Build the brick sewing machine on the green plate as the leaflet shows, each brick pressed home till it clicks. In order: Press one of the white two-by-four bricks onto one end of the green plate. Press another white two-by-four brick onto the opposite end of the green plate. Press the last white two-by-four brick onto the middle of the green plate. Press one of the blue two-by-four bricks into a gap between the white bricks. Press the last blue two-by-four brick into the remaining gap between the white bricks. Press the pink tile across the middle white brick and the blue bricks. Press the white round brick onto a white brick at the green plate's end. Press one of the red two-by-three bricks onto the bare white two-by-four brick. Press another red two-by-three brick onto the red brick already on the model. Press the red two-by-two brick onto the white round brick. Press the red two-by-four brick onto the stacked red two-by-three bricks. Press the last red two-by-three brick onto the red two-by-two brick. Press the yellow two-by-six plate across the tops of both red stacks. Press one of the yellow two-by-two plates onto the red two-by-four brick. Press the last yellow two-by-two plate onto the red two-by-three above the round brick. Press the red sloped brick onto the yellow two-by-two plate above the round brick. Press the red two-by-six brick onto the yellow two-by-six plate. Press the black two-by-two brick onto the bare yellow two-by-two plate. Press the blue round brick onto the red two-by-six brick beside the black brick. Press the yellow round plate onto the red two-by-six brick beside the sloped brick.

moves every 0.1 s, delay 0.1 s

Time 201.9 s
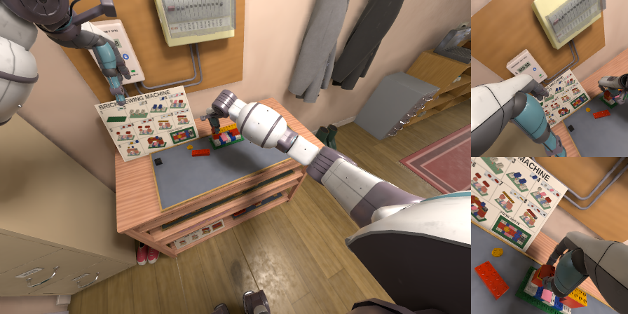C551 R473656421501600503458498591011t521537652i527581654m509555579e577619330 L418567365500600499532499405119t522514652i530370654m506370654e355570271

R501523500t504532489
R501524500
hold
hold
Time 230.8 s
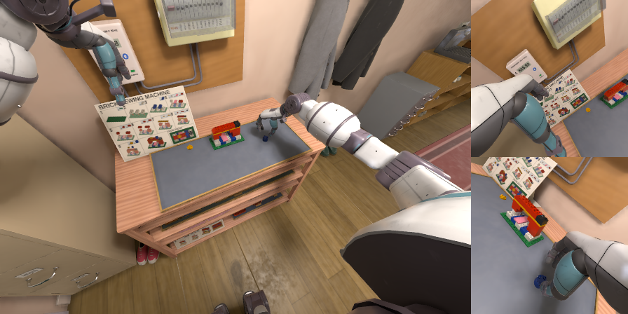C552 R544670426499600500426499567043t521526653i534590655m509589655e621607313 L418567364500600499532499405119t522514652i530370654m506370654e355570270

R501506500
hold
hold
R500506499
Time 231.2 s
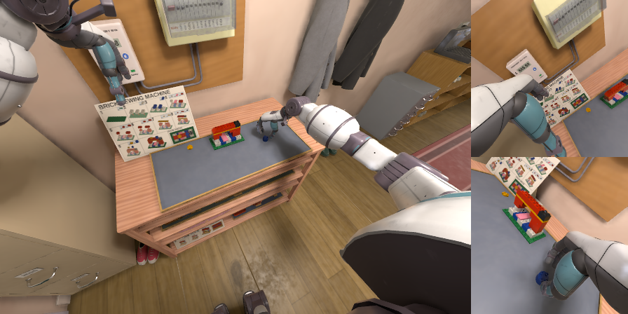C551 R544670426499600500426500567043t521526653i534590655m509589655e621608313 L418567364500600499532499405119t522514652i530370654m506370654e355570270

R500512500
R500516500
R499514500t500501501i500498500m500498500
R499511500t500502500m500498499
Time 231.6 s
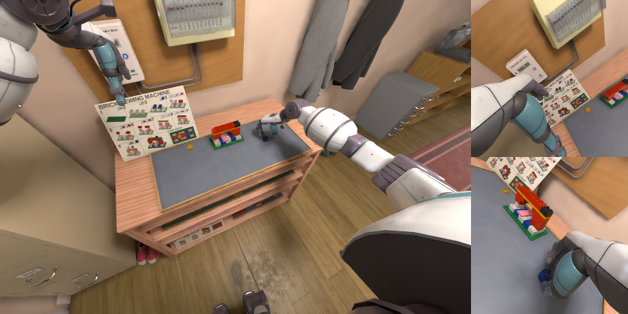C552 R544675426499600500426500567043t521526653i534590655m509589655e620610312 L418567364500600499532499405119t522514652i530370654m506370654e355570270

R500508500t501512498i499494499m500494498
Rt500502500i500499500m500499500
Rt501507499i500496499m500497499
Rt500497501i501500500m500500501
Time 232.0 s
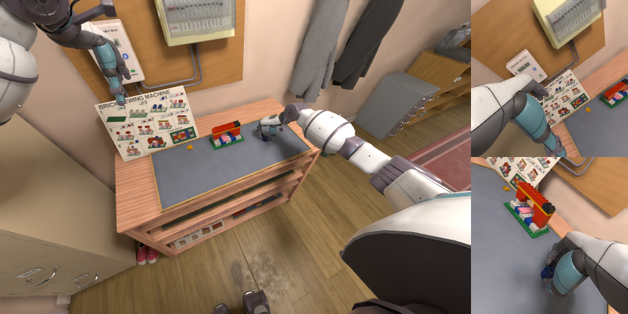C552 R544677426499600500426500567031t522533653i534585654m509585654e619611312 L418567364500600499532499405119t522514652i530370654m506370654e355570270

Rt500501500i500496500m500496500
Rt500502501m500497501
Ri500496500m500496500
Rt500504500i500496500m500496500
Rt499500500i500496500m500495500
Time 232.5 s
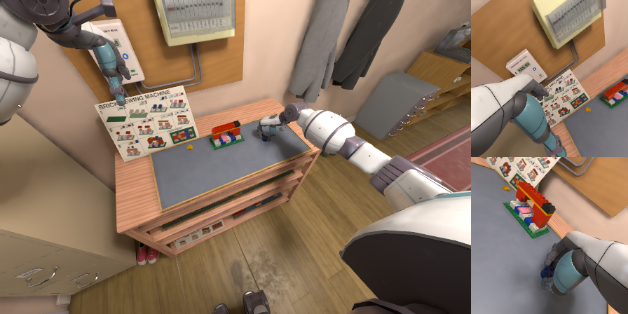C552 R544677426499600500426500567026t522534653i534581655m509580655e619611312 L418567364500600499532499405119t522514652i530370654m506370654e355570270

Rt500501500i500501500m501500500
Rt501515496i499495498m500495497
Rt503529491i498489496m499490495
Rt504536486i498484495m499484493
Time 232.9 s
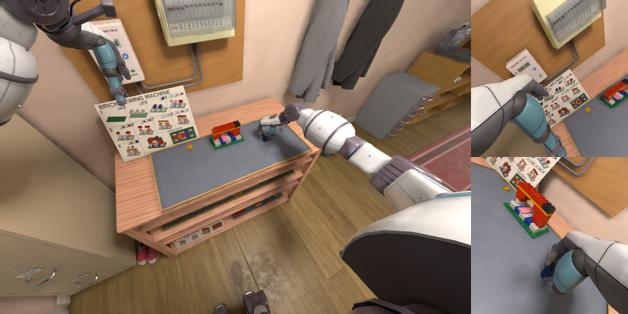C552 R544677426499600500426500567023t522537653i534580654m509580654e619611312 L418567364500600499532499405119t522514652i530370654m506370654e355570270

R500498500500501500500t504534487i498484495
R499488500i498483494m499484493
R497475500500503500500
R488462501500508500500
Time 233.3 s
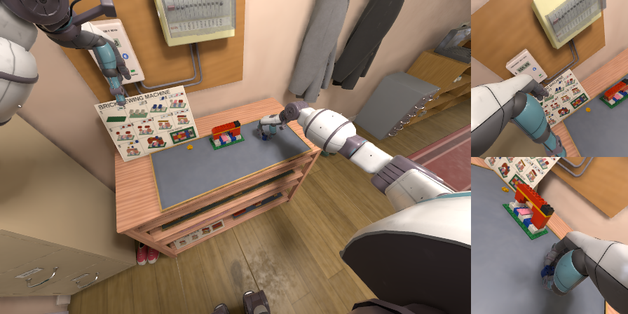C552 R543672426499600500428500569021t522538653i535580654m509580654e621609312 L418567364500600499532499405119t522514652i530370654m506370654e355570270

R478457501500513499500
R467459502500516499500
R460465502500517500500
R454471503500517500500
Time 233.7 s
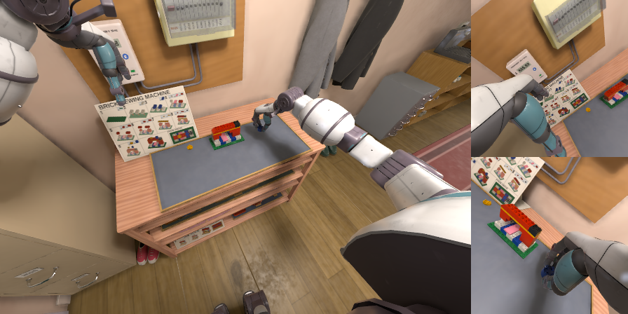C551 R531655427500600500445500583021t522538653i535580654m509579654e617608317 L418567364500600499532499405119t522514652i530370654m506370654e355570270

R452475504500517500500
R450477504500516500500e460507522
R449479504500516499500e457506522
R448483504500517499500e451507521
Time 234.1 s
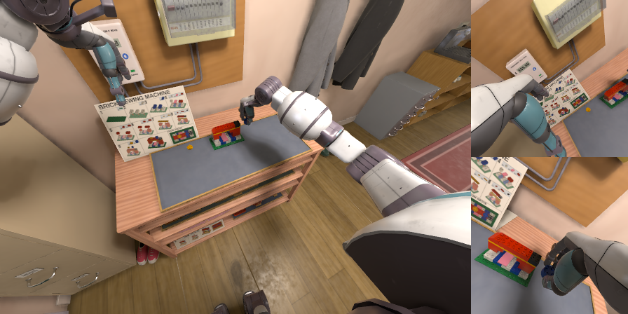C552 R507644429500600500470500595021t522538653i535580654m509579654e601611325 L418567364500600499532499405119t522514652i530370654m506370654e355570270

R450490503500516499500e450508518
R464503502500511499500e463507510
R480515501500506499500
R493513501
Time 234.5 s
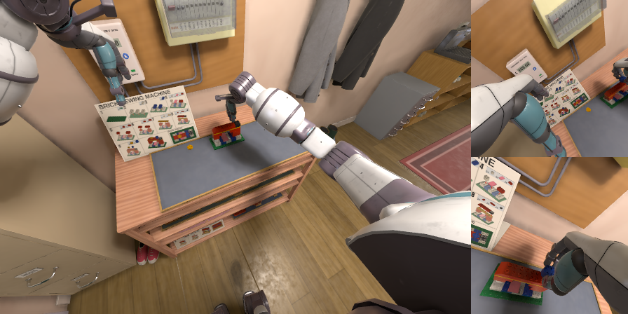C552 R494646430501600499484501599021t522538653i535580654m509579654e585615330 L418567364500600499532499405119t522514652i530370654m506370654e356570270

R499505500
hold
hold
hold
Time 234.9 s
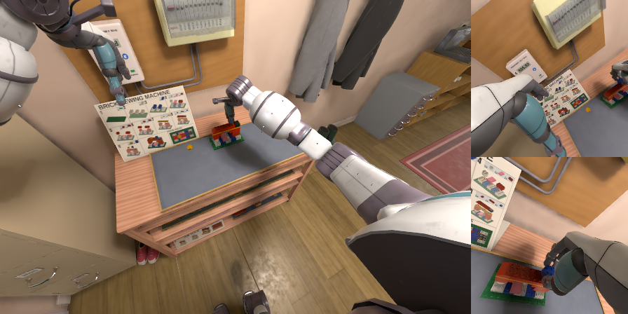C551 R494647430501600499484501599021t522538653i535580654m509579654e584615330 L418567364500600499532499405119t522514652i530370654m506370654e355570270

hold
R501504498501501502500
R503506496501501504500
R503507496
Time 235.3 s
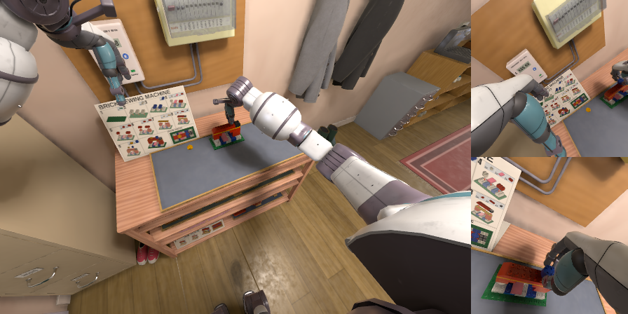C552 R494648429498600500485500599021t522538653i535580654m509579654e586617328 L418567364500600499532499405119t522514652i530370654m506370654e355570270

R501504498
R499504499
hold
R500503500
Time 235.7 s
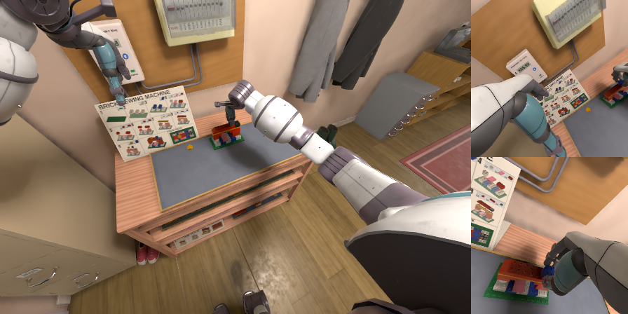C552 R495650428497600500485499599021t522538653i535580654m509579654e586617327 L418567364500600499532499405119t522514652i530370654m506370654e355570270

R501502501
R500503501
R499505501
R500509500
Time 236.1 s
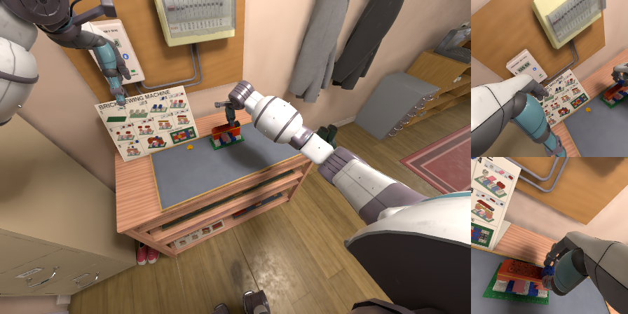C551 R494650429497600501485499599021t522538653i535580654m509579653e586618328 L418567365500600499532499405119t522514652i530370654m506370654e355570270

R500513500
R500516500
R500517500
R500518500499500500500
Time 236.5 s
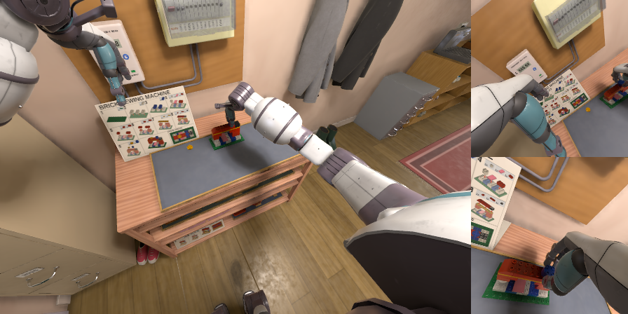C551 R494651430497600501485498599021t522538653i535580654m509579653e585618328 L418567365500600499532499405119t522514652i530370654m506370654e355570271

hold
hold
hold
R500509500t503525491i498488497m500488496
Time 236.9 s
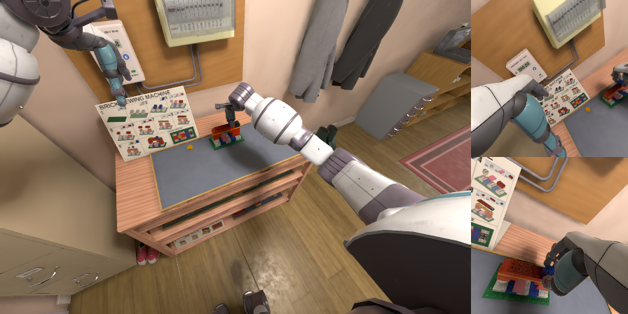C551 R494651430497600501485498599021t522538652i535580653m509579653e586618328 L418567365500600499532499405119t522514652i530370654m506370654e355570271

R500502500t501509498i499496499m500496499
R500501501t500499500i500499500m500499500
Ri500500499m500500499
R500500500t500500499i500501500m500501500
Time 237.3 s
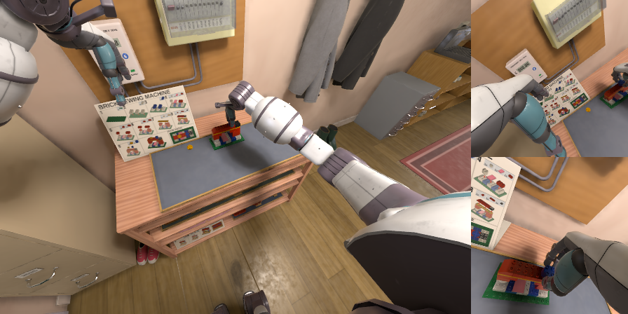C552 R495651428497600500485499599025t522535653i535581654m509580653e586618327 L418567364500600499532499405119t522514652i530370654m506370654e355570270

R500498499i500501500m500501500
R500492500t500498500i500503500m500503500
R500486500t500493500i499507500m500507500
R500485500t500491501m500508501
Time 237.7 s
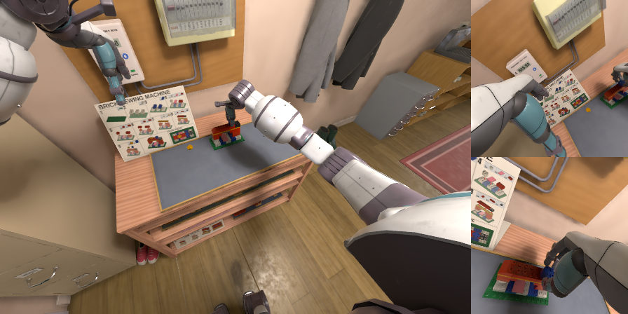C552 R495647428497600500485499599031t522533652i535585654m509584653e586617328 L418566364500600499532499405119t522514652i530370654m506370654e355569270

R500489500t500494501i499504501m500505501
R500494500t500498501i500500501m500501501
hold
Rt500501500i500499500
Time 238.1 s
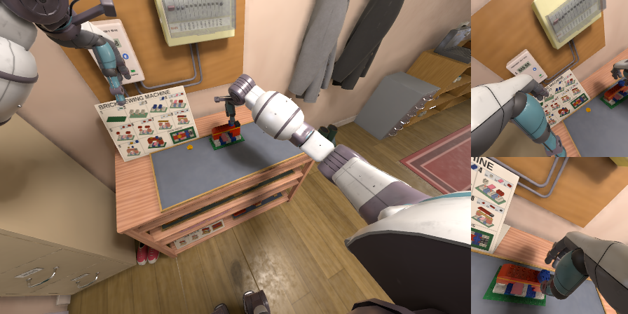C552 R494644429497600500485499599040t522528653i534588655m509588655e586616329 L418567364500600499532499405119t522514652i530370654m506370654e355570270

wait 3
Rt500499500i500503500m500499500
Rt500490502i498513503m499490496
Rt500476502i494526502m498471472
Rt500467500i493530500m499470454
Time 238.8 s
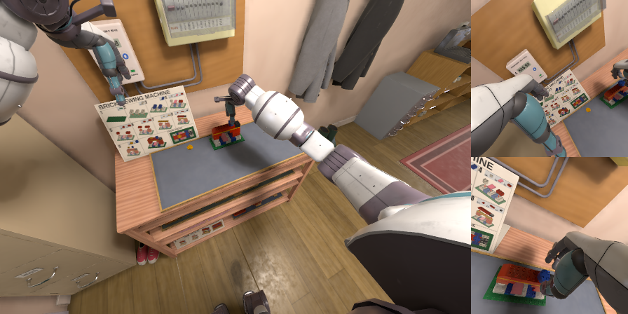C552 R494644429497600500485499599050t521517655i532602657m506574646e586616329 L418567364500600499532499405119t522514652i530370654m506370654e355570270

Rt500471497i491527496m502482453
Rt500481496i493516495m501496471
Rm501497488
Rm500498492
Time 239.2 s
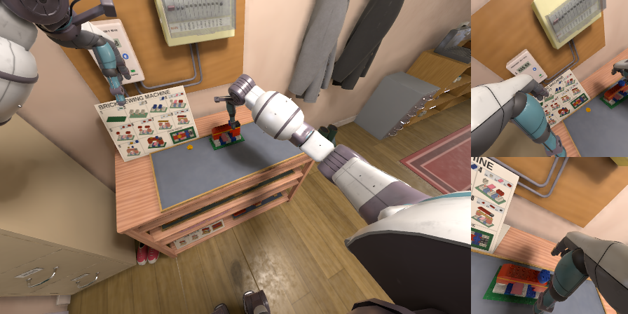C552 R494644429497600500485499599082t521488652i522625654m508555598e586616329 L418567364500600499532499405119t522514652i530370654m506370654e355570270

Rm500499495
hold
R500500500t500507501i499498500
R499496500t500511501i499494500
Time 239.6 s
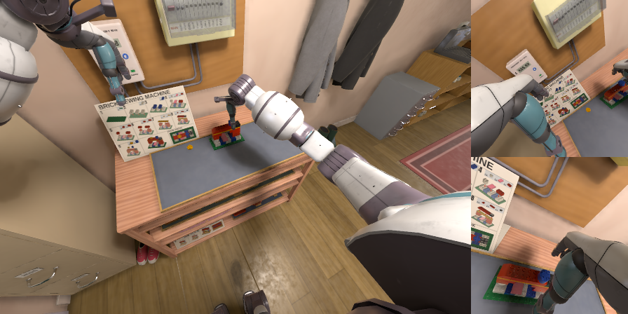C552 R494644429497600500485499599076t522491652i522620655m508554593e586616329 L418567364500600499532499405119t522514652i530370654m506370654e355570270

R496493499t500513501i500493500
R489494497500498500500t500512501i500494499e496497504
R482499494500496500500t500511500i500496498e493498504
R477504493500495500500t500511500i500495499
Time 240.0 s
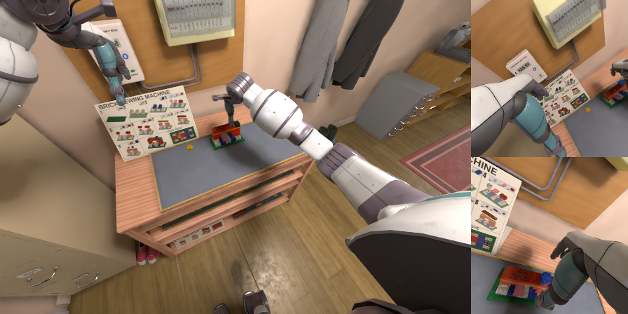C552 R489642427497600500481499598057t522506653i521612655m508554593e584615330 L418567364500600499532499405119t522514652i530370654m506370654e355570270

R474507492500494500500t500510497i500493499
R473509492500493499500t501510491i500491496
R474510492500493499500t502511483i501490490
R475511492500493500500t502509483i502490486
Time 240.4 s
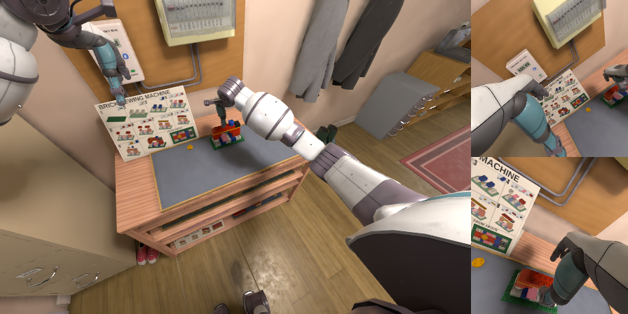C552 R479646424498600500473500596038t523519644i522601650m508554593e578617331 L418567364500600499532499405119t522514652i530370654m506370654e355570270

R475512492500492500500t501504490i503491485
R475512493500492500500t500504496i501497492
R475512493500493500500t500503499i501497496
R475512493500493500500i500499501m500500499
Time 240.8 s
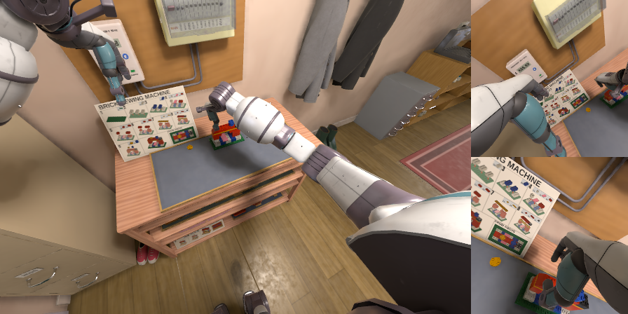C552 R467651421499600500461500592027t524526634i524592636m508554593e572618331 L418567364500600499532499405119t522514652i530370654m506370654e355570270

R475512492500493500500t501508498i501492500m500500497e488502502
R475512492500493500500t500499500i500499499m501500500e488501502
R475512492500493500500t500501499i500497497m501500500
R474510493500493501500t500497501i500502499m500500502
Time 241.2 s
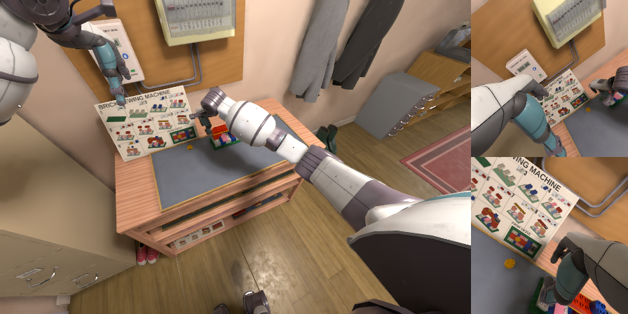C552 R456656417499600499451500587023t524528633i525588635m509554592e565619331 L418566364500600499532499405119t522514652i530370654m506370654e355570270

R475512493500493500500
R476513493501493500500
R476514493501492500500t500499500i500501500
R477516492500493500500
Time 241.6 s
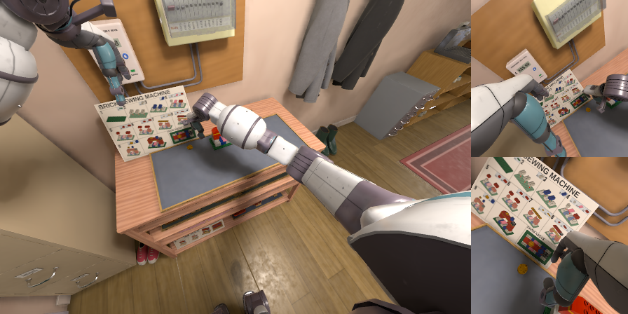C552 R446662414500600500442500581025t524527633i525590635m509554593e558620331 L418567364500600499532499405119t522514652i530370654m506370654e355570270

R478516493500493500500
R480519494500493500500
R482521494500493500500
R487521496500494500500
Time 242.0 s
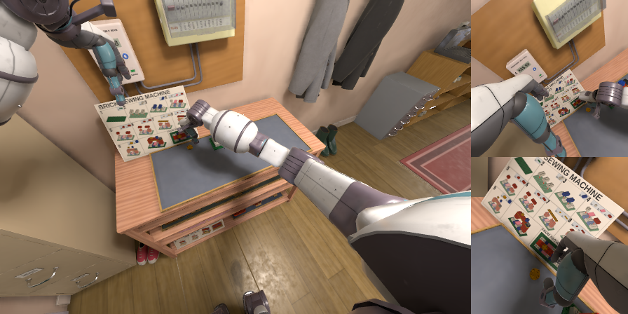C552 R438670412500600499434501575025t524526633i525590635m509554593e552621331 L418567364500600499532499405119t522514652i530370654m506370654e355570270

R492519498501496501500
R496515499501498501500
R499512499500499500500
R500505500
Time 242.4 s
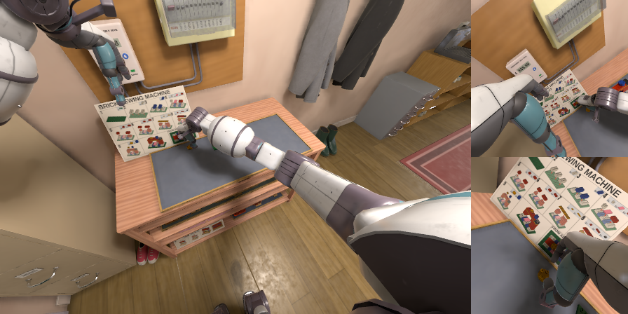C552 R436676411500600500432500573025t524526633i525590635m509554593e550623329 L418567364500600499532499405119t522514652i530370654m506370654e355570270

hold
hold
hold
R500505500
R500510500
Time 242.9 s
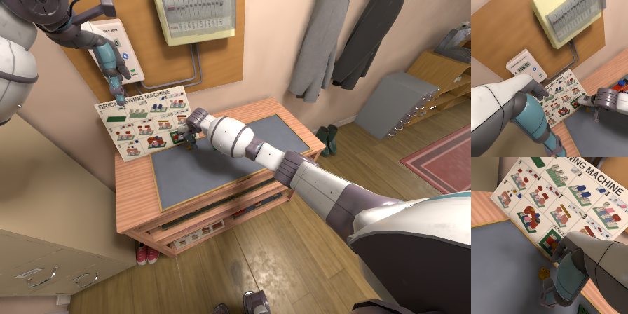C551 R436678411500600500432500573025t524526633i525590635m509554593e549623329 L418567364500600499532499405119t522514652i530370654m506370654e355570270

R499514500e499501499
R499514500
R500513500
R500510500
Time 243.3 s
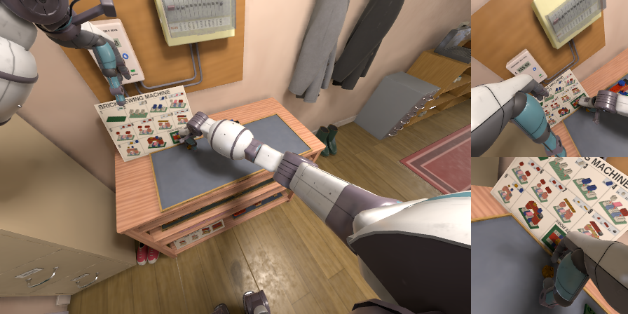C552 R436683411500600500432500573025t524526633i525590635m509554593e549624328 L418567364500600499532499405119t522514652i530370654m506370654e355570270

R500505500
hold
hold
R501502500
R500503500t500502500i500499500
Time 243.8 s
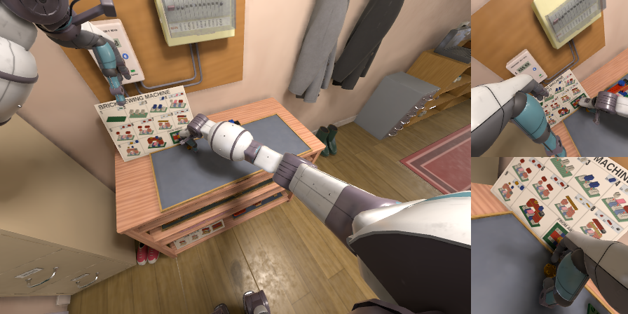C551 R436684411500600500432500573025t524526633i525590635m509554593e548624328 L418567364500600499532499405119t522514652i530370654m506370654e355570270

Rt500505500i500495500
hold
hold
Rt500502500i501496501
Ri501496501
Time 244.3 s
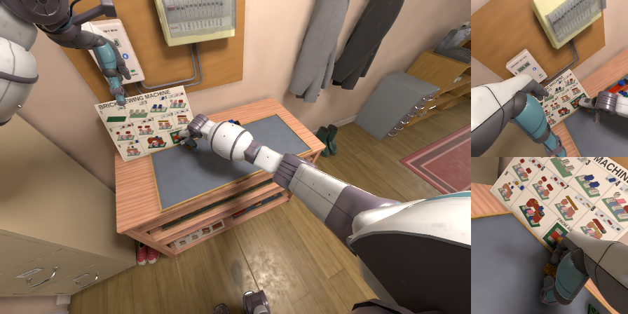C551 R435684412499600500432500573019t524531633i525586635m509554593e548624328 L418567364500600499532499405119t522514652i530370654m506370654e355570270

Rt500502500i501495501
Rt500502500i500495500
Rt500503500i500495500
Rt500503500i501495500
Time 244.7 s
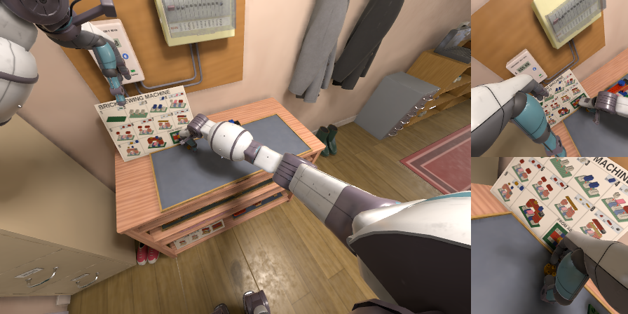C551 R435684412499600500432500573014t524534634i526582635m509554593e548624328 L418567364500600499532499405119t522514652i530370654m506370654e355570270

Rt500499500i500499500
Rt500500499i500498499m500500499
Rt500501499i500497499m500500496
R501501500t500503499
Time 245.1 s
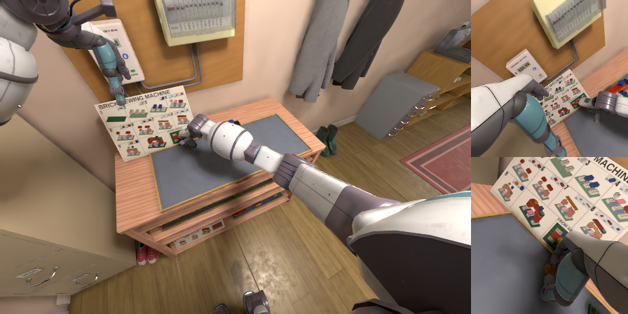C551 R435684411499600500432500573014t524534633i526581635m509554592e548624328 L418567364500600499532499405119t522514652i530370654m506370654e355570270

R501498500i500496499m500500496
R501495500m500500496
R501491500t500503499
R501483500500501500500i500497499m500500498
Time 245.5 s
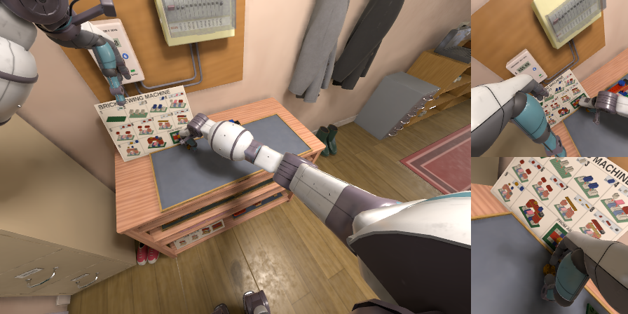C552 R436681411500600500432500573012t524535633i526580635m509555586e549624328 L418567364500600499532499405119t522514652i530370654m506370654e355570270

R502474501500502500500t501504499i501496499m500500497
R509465503500507500500t500503499i500497499m500500496
R518459505500512500500
R528460507500515500500e520493505
